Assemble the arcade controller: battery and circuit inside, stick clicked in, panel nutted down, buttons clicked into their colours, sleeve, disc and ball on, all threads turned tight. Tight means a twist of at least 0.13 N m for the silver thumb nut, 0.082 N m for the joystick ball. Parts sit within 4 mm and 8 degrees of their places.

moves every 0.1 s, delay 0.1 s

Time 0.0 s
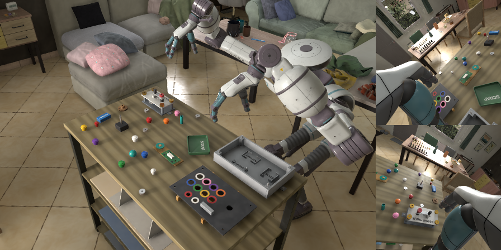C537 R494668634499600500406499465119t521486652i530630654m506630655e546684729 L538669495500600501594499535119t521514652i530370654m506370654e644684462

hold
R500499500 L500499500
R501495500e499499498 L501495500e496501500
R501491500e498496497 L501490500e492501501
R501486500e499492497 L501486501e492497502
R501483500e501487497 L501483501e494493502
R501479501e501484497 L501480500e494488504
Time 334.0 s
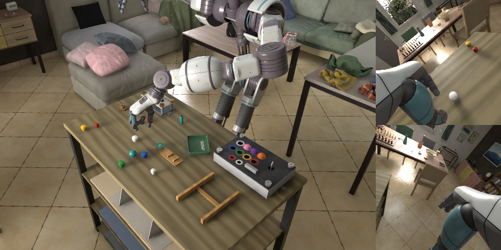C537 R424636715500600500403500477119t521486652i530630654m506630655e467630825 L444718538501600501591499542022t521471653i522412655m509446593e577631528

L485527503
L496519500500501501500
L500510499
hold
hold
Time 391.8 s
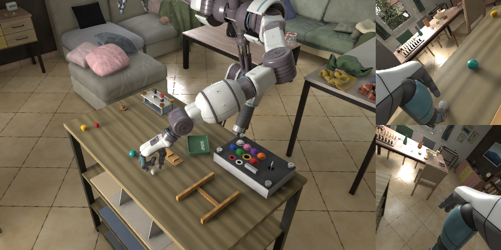C537 R424636715500600500403500477119t521486652i530630654m506630655e467630825 L461731485500600500596500529017t522468653i523416655m509446592e587635526

L500506500
L500506501
L500506501
L499505500
hold
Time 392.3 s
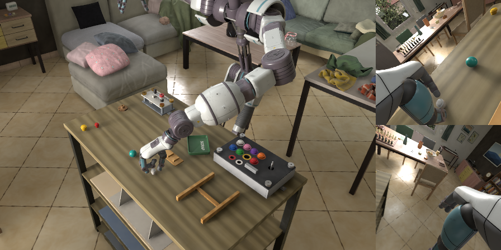C537 R424636715500600500403500477119t521486652i530630654m506630655e467630825 L461734485500600500596500529017t522468653i523416655m509446592e587637526

L500501500
hold
hold
L500500500501500500500t500499500i500501500
L499500501t500496500i500505500
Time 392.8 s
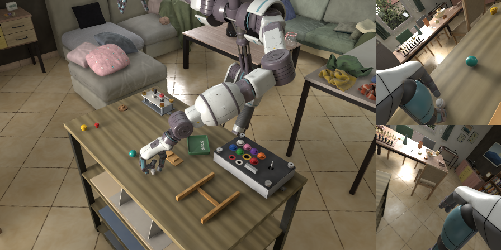C537 R424636715500600500403500477119t521486652i530630654m506630655e467630825 L461734485500600500596500529017t522468653i523416655m509446592e587637526

Lt500495500
Lt500495500i501506500
Lt500496500i501506500
Lt500496500i501506500
Lt500499500i500501500
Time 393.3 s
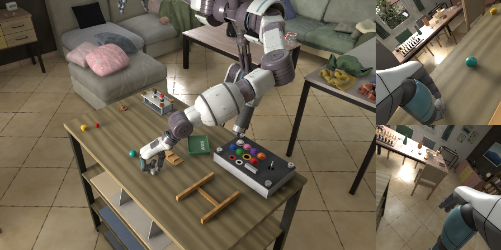C537 R424636715500600500403500477119t521486652i530630654m506630655e467630825 L461734485500600501596500529007t522462653i524423655m509446592e586638526

Lt500497499i500504499
Lt500493498i501508498m500500497
L501495500t501489497i502511497m500501496
L503486500t501490497e504489499
L512477500t501489497i502511496m500500496
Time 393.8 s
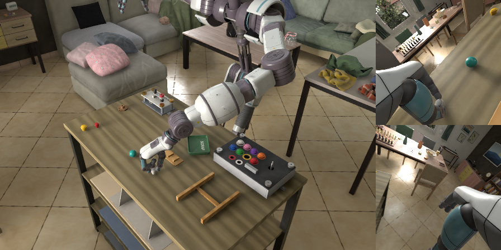C537 R424636715500600500403500477119t521486652i530630654m506630655e467630825 L462732485500600501596500529005t522461653i524425655m509446589e587636526

L527474501m500500496
L544477502i501511497m500500496
L553480502m500500496e555485500
L557484502
L557487503501499499500m500500496
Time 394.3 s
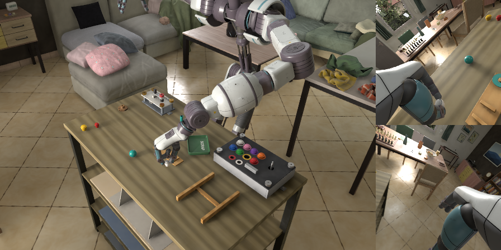C537 R424636715500600500403500477119t521486652i530630654m506630655e467630825 L482721485499600500596500529005t521461653i524425655m509446583e609628525

L557490503501499499500
L557490503m500499497
L558491503e555499513
L559492503
L559492503
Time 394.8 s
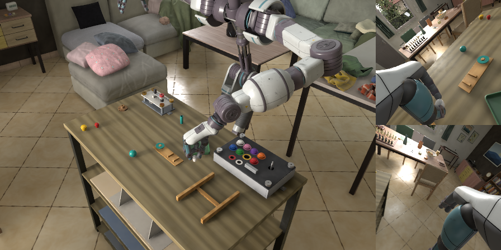C537 R424636715500600500403500477119t521486652i530630654m506630655e467630825 L510716486500600500595500530006t521461653i524425655m509445579e638628530

L559493503
L558494503501499500500
L558496502
L557500502
L553504502
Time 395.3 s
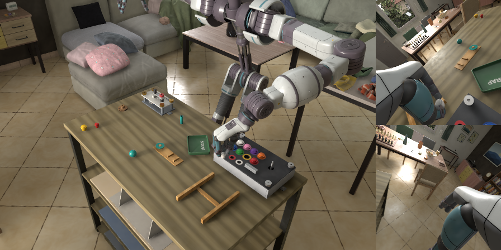C537 R424636715500600500403500477119t521486652i530630654m506630655e467630825 L540714487499600500595500531006t521461653i524425655m509445579e664633542

L541510502
L525516501
L510515500500500499500
L502509500
hold
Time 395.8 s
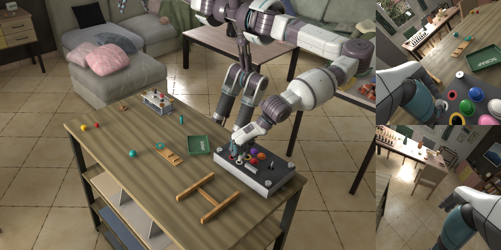C537 R424636715500600500403500477119t521486652i530630654m506630655e467630825 L552719487500600501595500531006t521461653i524425655m509445579e672635547

hold
hold
L500501499500500501500
L500503499501500502500
L500506499
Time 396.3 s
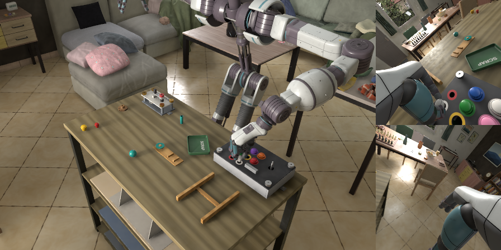C537 R424636715500600500403500477119t521486652i530630654m506630655e467630825 L551719487499600501595501531006t521461653i524425655m509445579e672635547

L500507499
L500507500
L500506500
L500504501
hold
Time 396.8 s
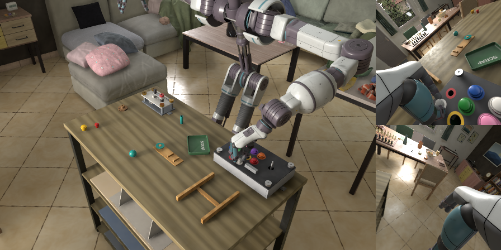C537 R424636715500600500403500477119t521486652i530630654m506630655e467630825 L551722487499600501595501531006t521461653i524425655m509445579e671636547

hold
L500501500
hold
Lt501494499i501506499
L500500500t500499500i500499500
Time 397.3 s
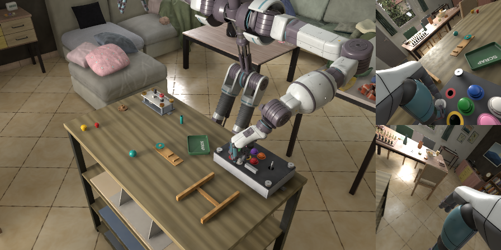C537 R424636715500600500403500477119t521486652i530630654m506630655e467630825 L551722487498600501595501531006t521461653i524425655m509445579e672636547

Lt500501500
hold
Lt500501500i500499500
Lt500501500
Lt500504500i499496500
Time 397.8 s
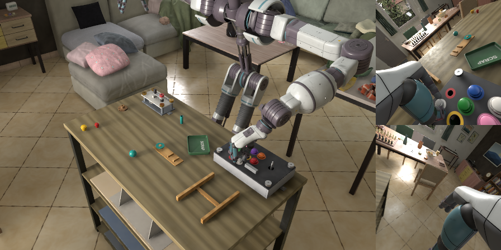C537 R424636715500600500403500477119t521486652i530630654m506630655e467630825 L551722487499600501595501531009t521463653i524423655m509445579e672636547

Li499495500
Lt500502500
Li499497500
L500496500
L500488500
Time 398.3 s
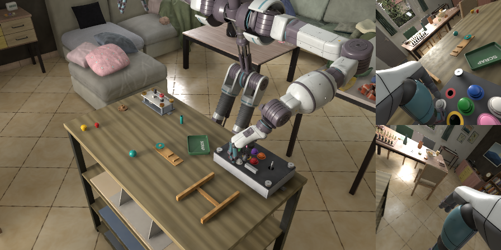C537 R424636715500600500403500477119t521486652i530630654m506630655e467630825 L551722487499600502595501531015t521466653i523418655m509445579e672636547

L500485500m500501504
Lt500499500m500500507
Li500501500m500500507
L500500499m499500508
Lm499500506
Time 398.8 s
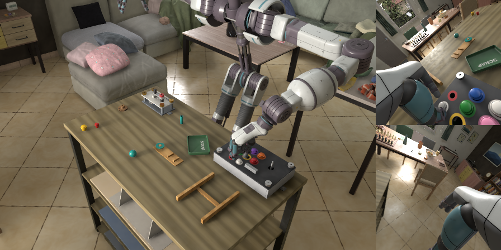C537 R424636715500600500403500477119t521486652i530630654m506630655e467630825 L551718487499600501595501531014t521466653i523418655m509445587e672635547

Lm500501504
Lm500500503
L500500500499500500500t501496500i501506500
L500500500499500499500t501495500i501507500
L501500499499500499500t500495500i501508500
L501500499499500499500t500496500i501507499
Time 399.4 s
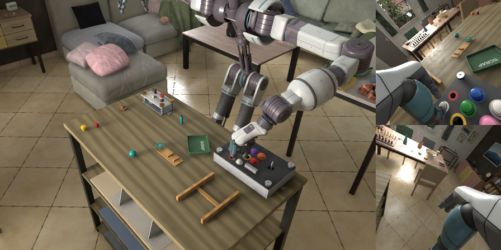C537 R424636715500600500403500477119t521486652i530630654m506630655e467630825 L551718487499600501595500531007t521462653i524424656m508446593e672635547

Lt500496500
L500501500t500496500
Lt500496500i500501500
Lt500497499i500503499
L500502500t501488496i502513496m500500497
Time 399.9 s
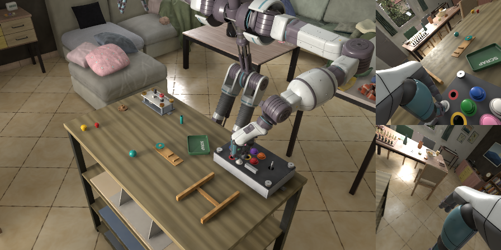C537 R424636715500600500403500477119t521486652i530630654m506630655e467630825 L552718487500600500595500531000t522457653i524429655m508446593e672635547

L500504500t499500500i500499500m500500501
L500507500t501494499i501504499m500500499
L500510500t500500501i500497501m500500496
L500511500t501493498i501506498m500500496
L500513501t500503501i499495502m500500502
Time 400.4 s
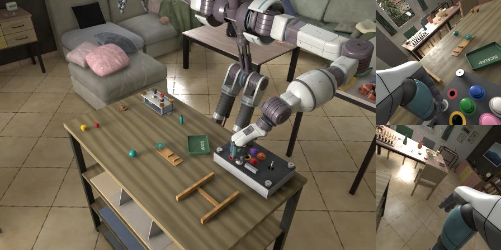C537 R424636715500600500403500477119t521486652i530630654m506630655e467630825 L552720487500600500595501531000t522452652i525434653m508446589e672635547

L500515500i499494502
L501515500t500504501i499493502
L501510500t500504502
L501501500t500504502i498492503
L501497500t500505502
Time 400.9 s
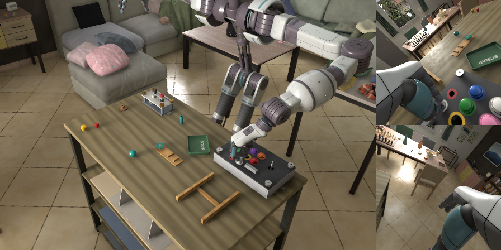C537 R424637716500600500403500477119t521486652i530630654m506630655e467630825 L551721487499600499595501531000t521452653i525433654m508446593e672636547

Li499493502
L500498500t501504500i500501499
Lt501500500i501503499
Lt501498500i501504499
L500499500t500499499i500501499
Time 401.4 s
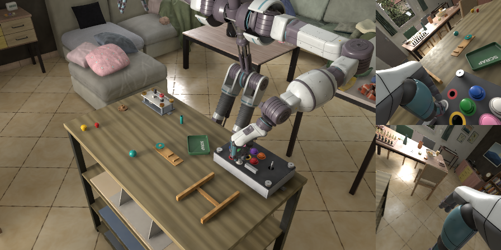C537 R424636715500600500403500477119t521486652i530630654m506630655e467630825 L552720487500600500595500531000t522457654i524427656m508446593e672636547

L498491501t500503499i500496499
L494482503t500508500i499492500
L481475509500501500500t500510500i499490500
L467476516t500509500i499491500
L454482522500502500500i499494500
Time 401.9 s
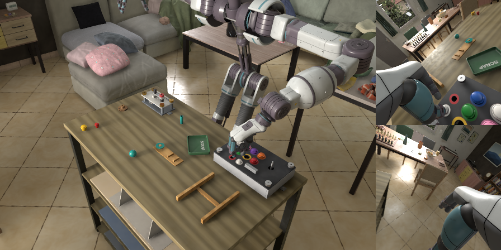C537 R424636715500600500403500477119t521486652i530630654m506630655e467630825 L547713489500600500595500530010t522464653i524420655m508446593e670635546

L448490524500502500500t500503500e470489479
L446497525500503500500
L444498525500502500500
L443501527500503500500
L447503526500502500500
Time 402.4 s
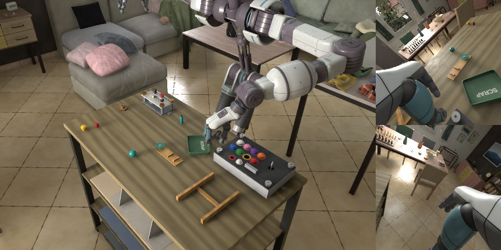C537 R424636715500600500403500477119t521486652i530630654m506630655e467630825 L521709502500600500596500527016t521468653i523416655m508446593e652630536

L447504526500503500500e456491482
L446504525500503500500e453490483
L446504524500503501500e452491485
L447506525500502500500e449495486
L447505525500503500500e449496488
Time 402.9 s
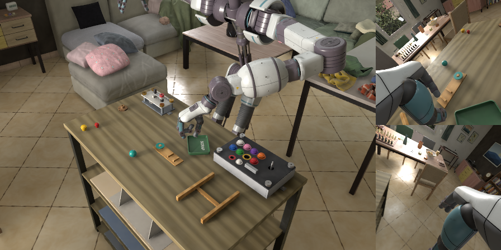C537 R424636715500600500403500477119t521486652i530630654m506630655e467630825 L495711515500600500598500522016t521468653i523416655m508446593e628625528

L446504525500503500500e448496491
L446503525499503501500e448496494
L446502526499503501500e447496496
L448507526e446501497
L447505525500503501500e446501500
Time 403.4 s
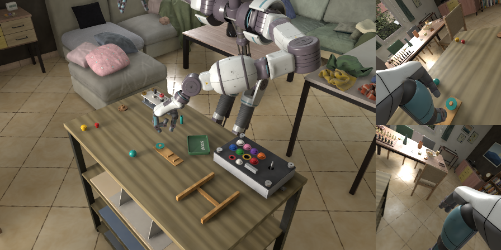C537 R424636715500600500403500477119t521486652i530630654m506630655e467630825 L468713529501600500599499517016t521468653i523416655m508446593e601624525

L446502524500503501500e446500503
L446503524500503501500e445500506
L447506525500503500500
L447505525
L447504525499502501500e447505512
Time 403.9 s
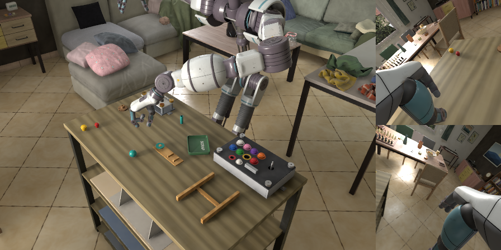C537 R424636715500600500403500477119t521486652i530630654m506630655e467630825 L442715541501600500599499512016t521468653i523416655m508446593e573625529

L446504525499503501500e447505515
L447505525500503501500e447506518
L446504525500503501500e448508520
L447505525e449510523
L447507525499502500500e448513526
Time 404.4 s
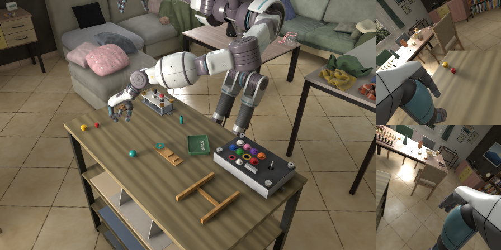C537 R424636715500600500403500477119t521486652i530630654m506630655e467630825 L415717555500600500600500507016t521468653i523416655m508446593e547629539

L446506524499502501500e450512529
L448510524500502501500e451516531
L451515523500502501500e455520532
L456515519e460520532
L471520513499501501500e472519524
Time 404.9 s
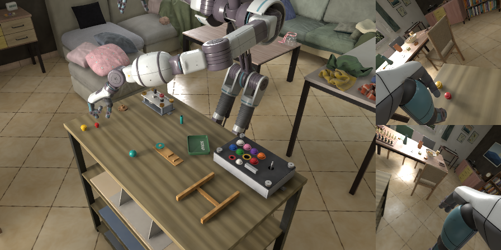C537 R424636715500600500403500477119t521486652i530630654m506630655e467630825 L389722567500600501600500504016t521468653i523416655m508446593e523637555

L484519506
L496513501
hold
L501500499
hold
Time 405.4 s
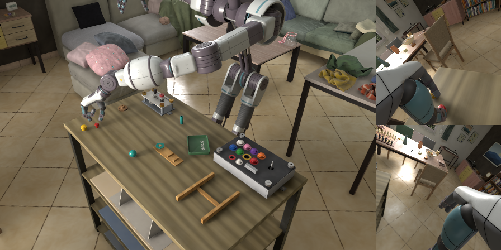C537 R424636715500600500403500477119t521486652i530630654m506630655e467630825 L383728570500600500600500503016t521468653i523416655m508446593e519641559

hold
hold
L500500499
L501501498
L502503497501501499500
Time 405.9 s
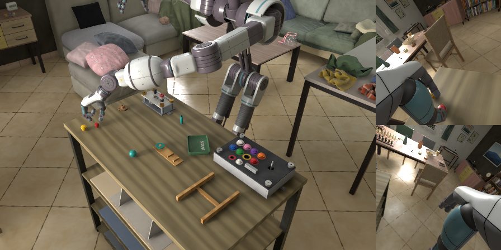C537 R424636715500600500403500477119t521486652i530630654m506630655e467630825 L383728570499600500600501503016t521468653i523416655m508446593e519642559

L502505497
L501506499
L500506500
L500506500
L500506500
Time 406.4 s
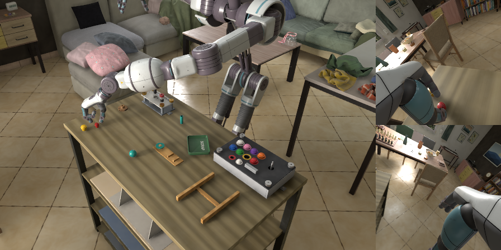C537 R424636715500600500403500477119t521486652i530630654m506630655e467630825 L384731569500600501600500502016t521468653i523416655m508446593e519644559

L500506500
L500507500
L500506500
L500504500
hold
